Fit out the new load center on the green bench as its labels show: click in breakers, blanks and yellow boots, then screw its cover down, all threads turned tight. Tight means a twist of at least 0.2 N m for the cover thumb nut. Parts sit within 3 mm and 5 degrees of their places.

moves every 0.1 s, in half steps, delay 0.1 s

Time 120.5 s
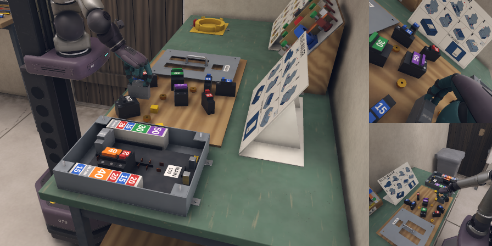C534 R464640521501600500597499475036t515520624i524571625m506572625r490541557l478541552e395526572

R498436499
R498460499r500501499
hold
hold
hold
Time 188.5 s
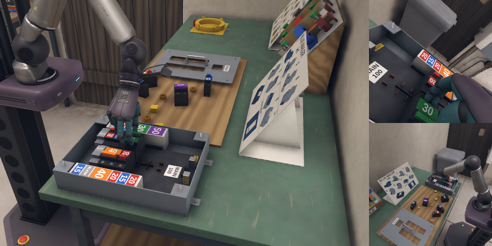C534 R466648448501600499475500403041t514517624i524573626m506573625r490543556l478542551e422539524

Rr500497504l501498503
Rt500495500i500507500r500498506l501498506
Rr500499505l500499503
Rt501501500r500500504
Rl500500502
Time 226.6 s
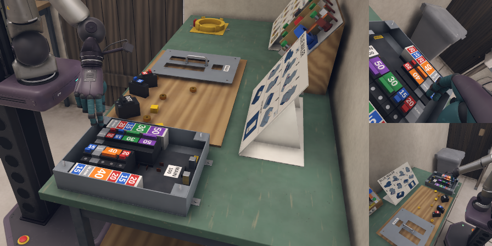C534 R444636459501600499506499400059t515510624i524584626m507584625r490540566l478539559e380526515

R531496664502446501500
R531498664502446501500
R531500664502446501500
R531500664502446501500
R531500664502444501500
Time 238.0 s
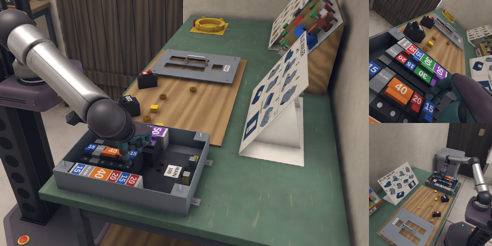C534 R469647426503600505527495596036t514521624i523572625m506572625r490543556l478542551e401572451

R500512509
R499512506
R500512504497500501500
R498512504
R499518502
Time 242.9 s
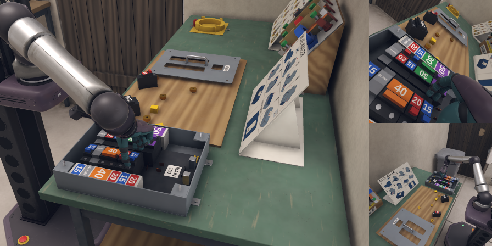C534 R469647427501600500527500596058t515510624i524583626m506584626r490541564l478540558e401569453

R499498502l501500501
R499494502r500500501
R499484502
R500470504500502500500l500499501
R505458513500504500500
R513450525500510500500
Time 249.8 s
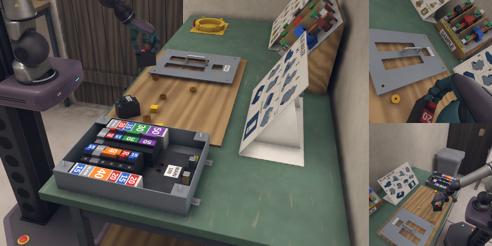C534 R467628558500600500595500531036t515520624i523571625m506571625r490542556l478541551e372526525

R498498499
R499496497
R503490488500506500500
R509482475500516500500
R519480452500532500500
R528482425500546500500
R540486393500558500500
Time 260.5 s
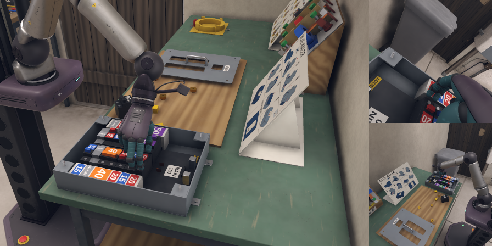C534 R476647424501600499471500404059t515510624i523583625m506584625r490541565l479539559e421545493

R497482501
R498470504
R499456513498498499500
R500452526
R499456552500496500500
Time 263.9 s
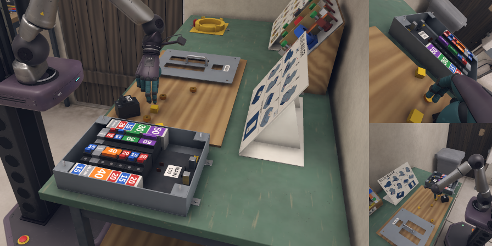C534 R478651510500600500487500401050t515514624i523579626m506579626r490540566l479539560e417536523

R496548498i500498500m500498500
R496548498t501512498i500494499m500494498r500500498l500501498
R496540498t500504499i500497499m500497499r499500500l500501500
R498530499t501513498i500492499m500493498r500500498l500500498
R498516499t500495501i500502500m500502501r500500501l500500501
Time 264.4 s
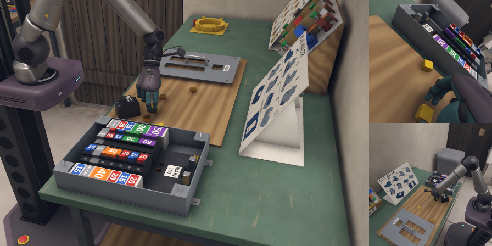C534 R477661510500600500487500401035t515523623i523573625m506573624r490540565l479540559e424540524

Ri500503501
hold
R496500498r500500501
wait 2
Rt500505500i500495500m500495500
hold
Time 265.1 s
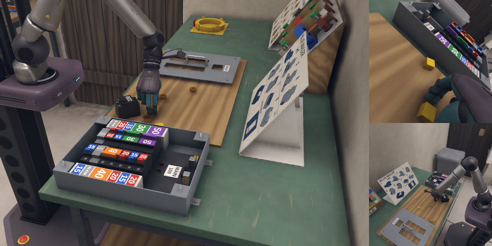C534 R477663510500600500487500401042t515519624i524575626m506575625r490540566l478539559e425541525

Rt500505500i500494500m500495500
Rt500504500i500494500m500495500
Ri500494500m500495500
Rt500503500i500494500m500495500
Rt499503500i500494500m500495500
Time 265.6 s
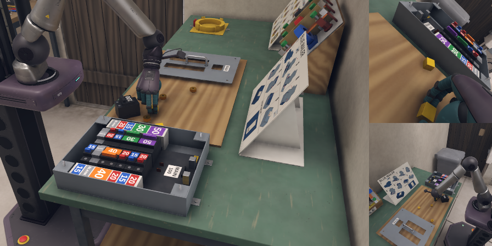C534 R477663510500600500487500401026t516525624i524566626m506567625r490540566l478539559e425541525

Rt499504500i500494500m500495500
Rt499500500i500498499m500499500
Rt501511497i499495498m500496498r500500499l501500499
Rt503522493i498490496m500492496r500500497l501500497
Rt504530489i498486495m499488494
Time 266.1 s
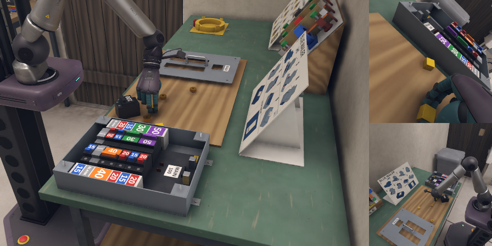C534 R477662510500600500487500401022t515526624i524562625m506563625r490540566l479539559e425541525

R498492499t503528490r500500497
R498480499i498485494m499487494r500500497l500500498
R498458499i497485495l500500498
R498436499r500500497l500501498
R498416499
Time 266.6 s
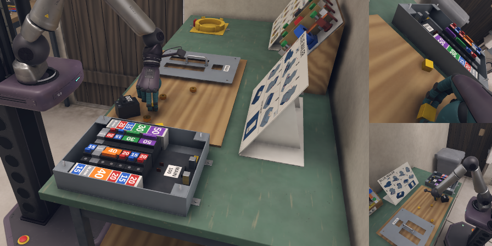C534 R477660510500600500487500401019t515528624i524561625m506563625r490540561l479540555e423540524

R498408499t504527490r500501497l500501498
R498412499e447472487
R498426499
R497448497r500501498l500501498
hold
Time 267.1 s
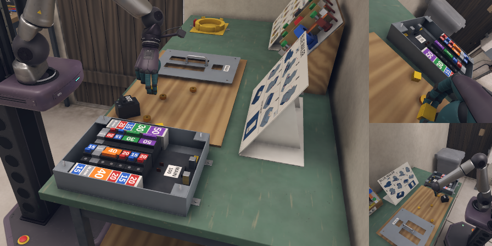C534 R477642510500600500487500401019t515528624i523562626m506563625r490541558l478541553e412534523

R496488498
Rt503527490i498484494r499501499
R498498499
hold
R499498497
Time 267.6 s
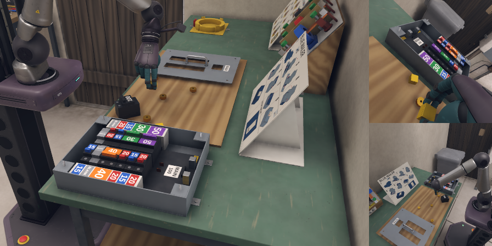C534 R477639510500600500487500401019t515528624i523562626m506563625r490542556l478542551e410533523

R503490488500502500500
R508482473
R519480447500506500500
R530482421500508500500
R544488390500510500500
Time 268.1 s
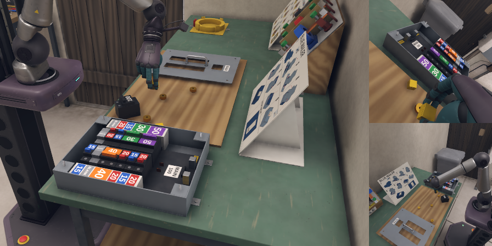C534 R480636505500600500485500401019t515528624i523562626m506563625r490542556l478542551e410533522

R554492367500510500500
R560494347501510498500
R564496340501510498500
R565498336499510497500
R565502336498510499500e564556434
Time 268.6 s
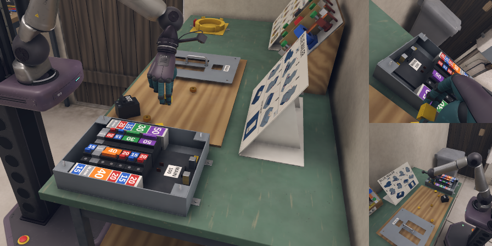C534 R492635475500600501478501402019t515528624i523562626m506563625r490542556l478542551e418538514

R566508339498510499500e566566429
R562514344498510499500
R554520362499508497500
R545524387499508497500
R533520420499506497500
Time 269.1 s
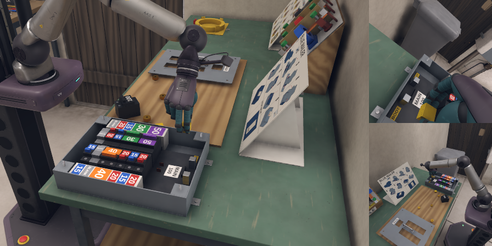C534 R506638443500600500471500404019t515528624i523562626m506563625r490542556l478542551e432552500

R521514448498506499500
R510506472
hold
hold
hold
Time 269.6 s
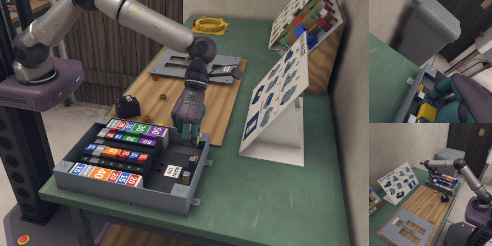C534 R510640433500600500468500405019t515528624i523562626m506563625r490542556l478542551e438560494

hold
hold
R498500504
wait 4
R497516501
R496534498
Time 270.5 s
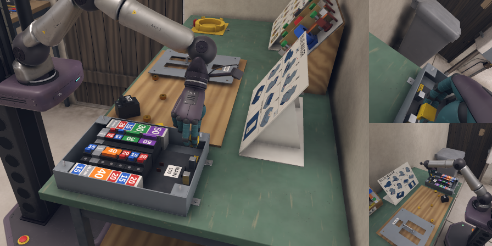C534 R510640434500600499468500405019t515528624i523562626m506563625r490542556l478542551e438560494

R496548498
R496550498
R497540501
R497530501
R497516501
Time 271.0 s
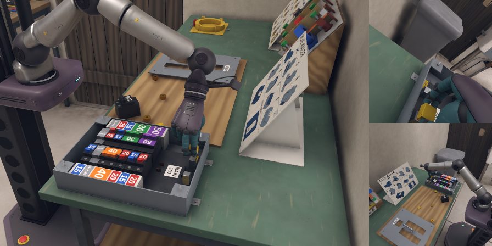C534 R509649434500600500468500405019t515528624i523562626m506563625r490542556l478542551e440563494

hold
hold
hold
Rt502527490m500488495r500501500
hold
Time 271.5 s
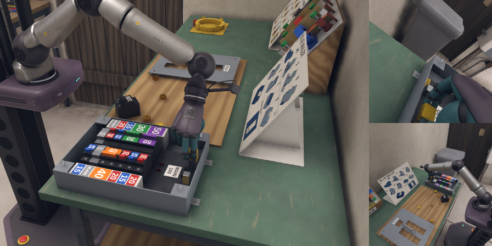C534 R509651434500600499468500405019t515528624i523562626m506563625r490542556l478542551e441564494

hold
R498498499
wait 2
R498500499t504532487i498482493m498485493
R498504499t504533487m498484493
R500508500500502500500
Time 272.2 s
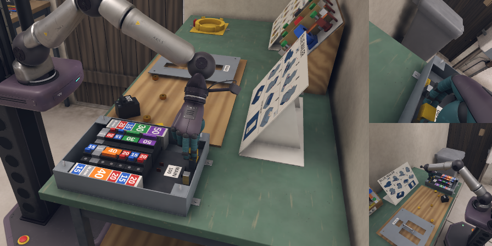C534 R509651433500600500468500405019t515528624i524561626m506563625r490543556l478542551e441564494

R500510500t504533486
R500510500
R498510499t505534486
R498512499
R497512501
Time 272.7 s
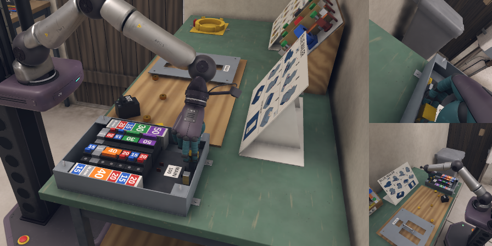C534 R510654433500600500467500406019t514528624i525561626m505563625r490543556l478542551e442566493

R497512501
R498510499
R498512499e500508489
R498512499i495481492e502508490
R498512499
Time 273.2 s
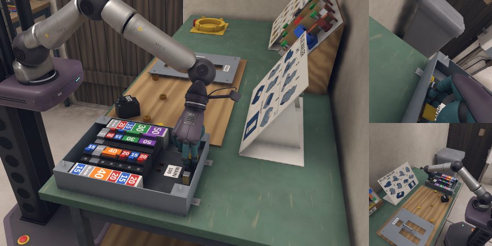C534 R510656433500600499467500406019t514528624i525561626m505563625r490543556l478542551e442567493

R497514501
R497518501
R497522501502500501500
R497526501
R497530501
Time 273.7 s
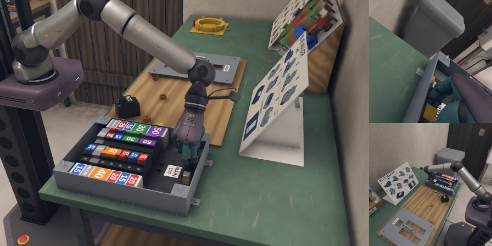C534 R510657433501600499467499405019t514528624i522561625m505562625r490543556l478542551e442567492

R497534501t505534486i499482493
R497536501
R497540501
R497542501
R501502498500500500500
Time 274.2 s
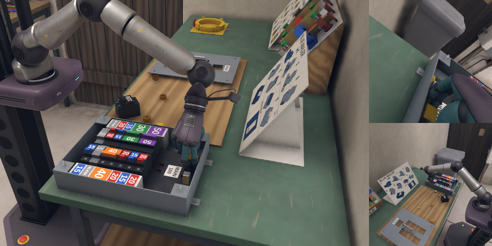C534 R510658433501600499467499406019t514527624i525560625m505561624r490543556l478542551e443568492

R500500500502500501500
hold
hold
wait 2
R499496502
R499490502
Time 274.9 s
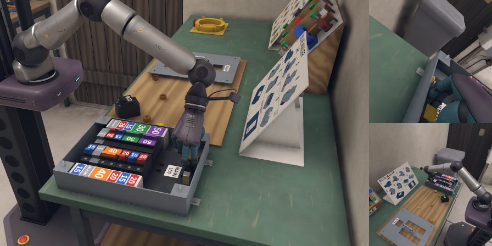C534 R510657433500600500467500406019t514527624i525560625m505561624r490543556l478542551e442568492

R499490502
R499490502
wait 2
R497498501500500500500
hold
Rm500484492
hold
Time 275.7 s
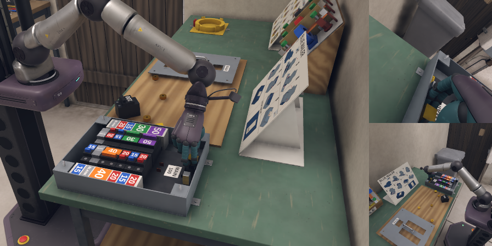C534 R510657433500600500467500406019t514527624i525561625m505562624r490543556l478542551e442567492

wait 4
Rt503525492i497488496m500489495
R499494502t501507498i499496499m500497499
R499490502t500499500i500501500m500501500
Rt500497500i501503500m500503500
Rt500495500i500506500m500505500
Rt501484500i500520499m500519500r500498504l500500503
Ri499520499m500519500r500499504l501498505
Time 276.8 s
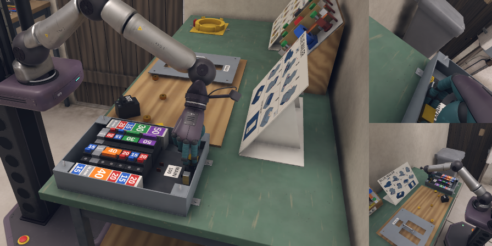C534 R510656433500600500467500406029t514523624i525566626m505567625r490543556l478542551e442567493

Ri499514500m501513500r500498507l501497504
Rt500497500i499504500l501498504
Rr500499505l500499504
Rr500500502l500500503
Rr500500502
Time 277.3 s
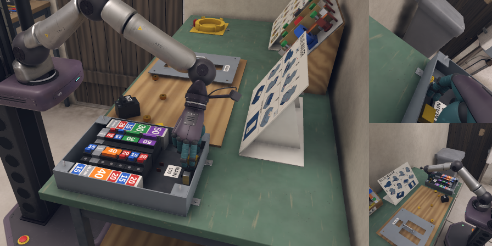C534 R510656433500600500467500406059t515510624i524583625m506583625r490540565l478539558e442567493

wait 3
R498496499
R498492499
R497480501
R497466501
R497448501
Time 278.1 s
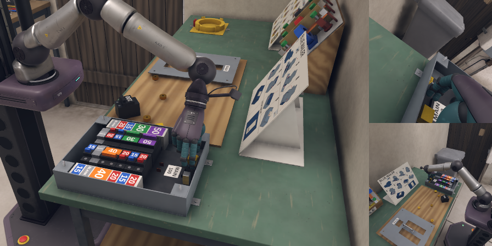C534 R510654433500600500467500406058t515510624i524583625m506583625r490540566l478539559e442566493

R497434503
R492430509
R481432522
R465444544
R448458564
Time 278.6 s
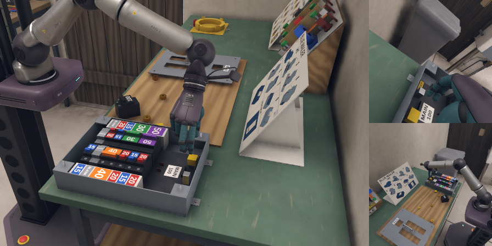C534 R508641436500600500467500406058t515510624i524583625m506583625r490540566l478539559e438560495

R428472589e439424543
R414480606
R405486622
R399492626
R397496630502508501500
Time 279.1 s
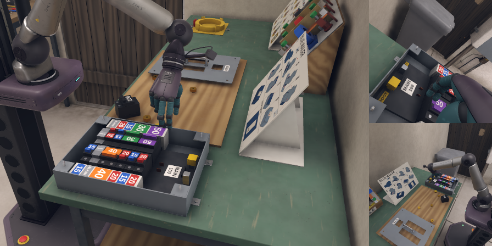C534 R492636457501600500467500406058t515510624i524583625m506583625r490540566l478539559e425544505

R395496629502520501500
R397498630502540501500
R398498628501556503500
R399500626501570503500
R403500621501578503500e480490520
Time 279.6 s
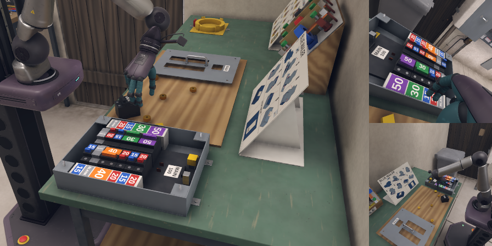C534 R471635484501600500446500416058t515510624i524583625m506583625r490540566l478539559e412534517

R414500606502580501500
R429500587502574501500
R449498563501558503500
R466498542501542503500
hold
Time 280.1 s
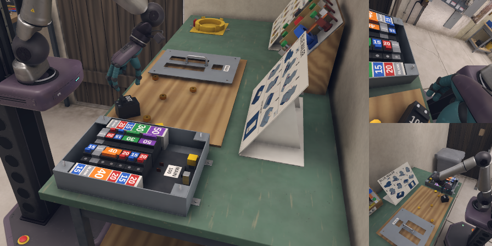C534 R455636504501600499412500453058t515510624i524583625m506583625r490540566l478539559e408532521

R492500508
hold
hold
R498502499
R498514499
R496530498
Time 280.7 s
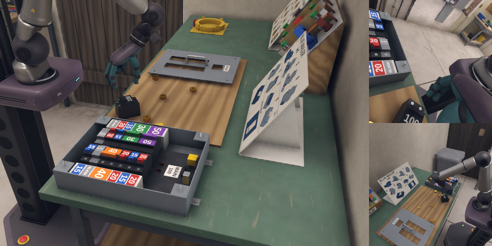C534 R454636506500600500409500459058t515510624i524583625m506583625r490540566l478539559e408532521

R496542498503502499500
R496546498
R496552498
R496554498
R498548499
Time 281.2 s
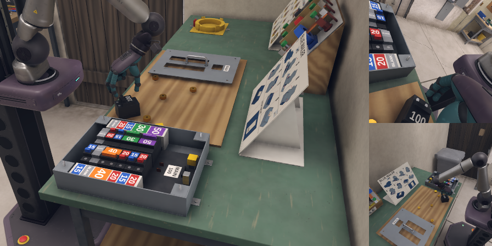C534 R454644506500600501408500460058t515510624i524583625m506583625r490540566l478539559e413534520

R498534499
R496518498
hold
hold
hold
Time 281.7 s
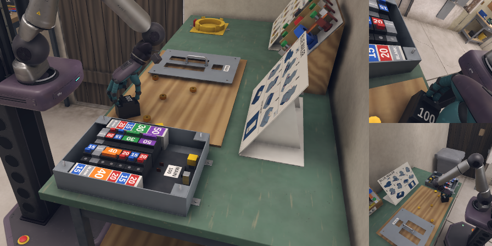C534 R454651506500600501408500460058t515510624i524583625m506583625r490540566l478539559e417536520

R499502497t500512500i500488500m500489500
R499502497498498499500m500488500
Rt500511500i500488500m500488500
Rt501511500i500493500m500497500
Rt501504499i499498499
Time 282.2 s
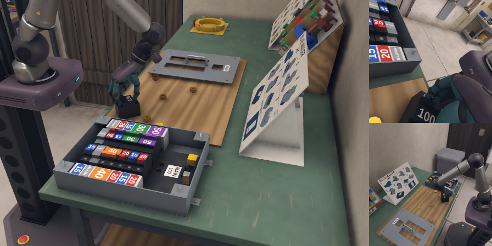C534 R454651506500600500409500460040t515518625i524573626m506573625r490540566l478539559e417536520

Rt501513497i499493498m500493498r500500498l501500498
Rt502523494i498488497m499488496r500500497
Rt502527493i498487497m499487496l501501497
Rt502528492i498485497m499486496r500500497
Ri499484497m500486496r500500497l501500498
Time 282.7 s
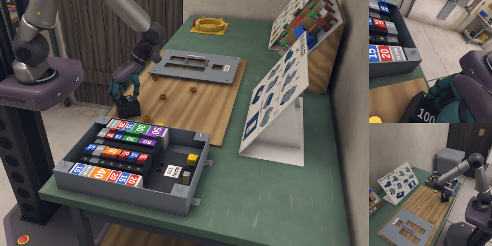C534 R454651506501600500409500459037t515520624i523572625m506572625r490540563l479540557e417536520

Rl500500498
R498500499r500500497l500500498
R499490497
R499474497t501528492r500501497l500501498
R497448497
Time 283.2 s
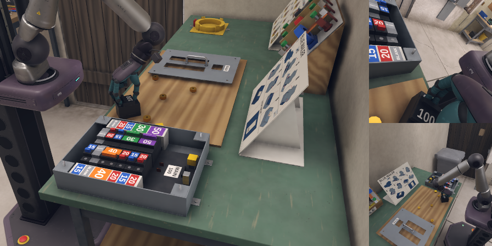C534 R454651506500600500409500459036t515520624i524571626m506571625r490540559l479540554e417536520

R496424498
R496408498i498486496m499486495r500501498l500501498
R498404499
R498416499
R498434499t503528492r500502499
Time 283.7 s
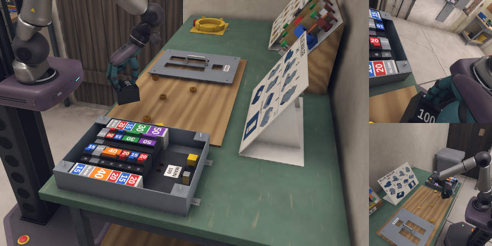C534 R454634506501600500409500459036t514520624i524571625m506571625r490541556l478542551e408532521

R498460499
hold
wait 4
R496498498
hold
hold
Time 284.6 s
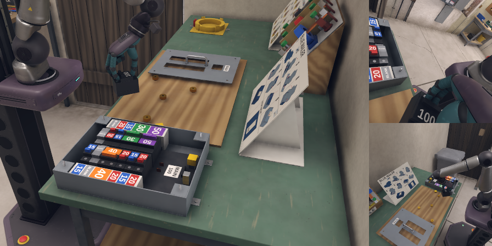C534 R454628506500600500409500459036t514520624i524571625m506571625r490543556l478542551e403530522

R497490488500490500500
R498482475500478500500
R498478451500454500500
R499480428500434500500
R502486400500416500500
R508490381500408500500
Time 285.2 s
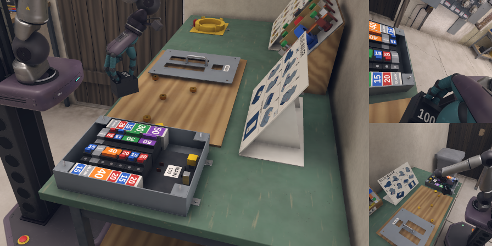C534 R454625499500600500420500440036t514520624i524571625m506571625r490543556l478542551e399529522

R518492370498402499500
R527492368498402499500
R537494370498402499500
R545496373498402499500
R555496380498400499500
